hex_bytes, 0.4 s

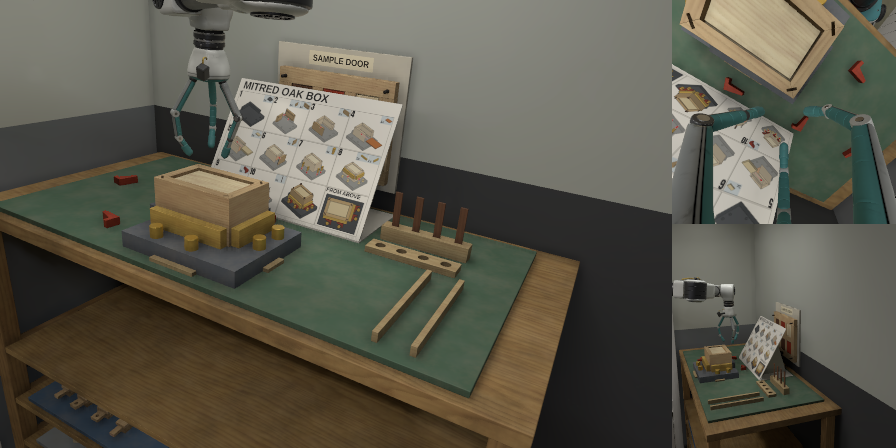R -245 296 1067, -3 100 4, -90 -5 43, 68, tips 0 -40 199, 35 20 199, -35 20 199. Base. Camera 456, 3 39 92, 100 -8 0

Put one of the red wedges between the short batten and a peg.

7139F9B8881F7F67EB9D6800800800800800800800800800800800800
